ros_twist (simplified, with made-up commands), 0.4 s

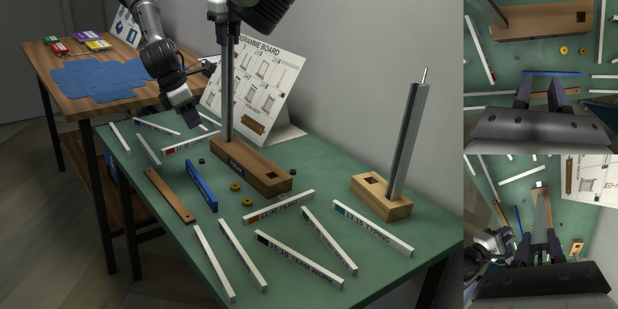R 476 113 1065, 0 0 -100, 100 -1 0, 26. L 324 34 902, 39 -11 -92, -27 -96 0, 30. Camera -94 -813 1337, 46 73 -50, 85 -53 1

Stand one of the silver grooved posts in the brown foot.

right_twist: {linear: {x: 0.001, y: 0.001, z: -0.042}, angular: {x: 0.02, y: -0.02, z: 0.00}}
right_gripper: {position: 0.000}
left_twist: {linear: {x: 0.000, y: 0.000, z: 0.000}, angular: {x: 0.00, y: 0.00, z: 0.00}}
left_gripper: {position: 0.030}
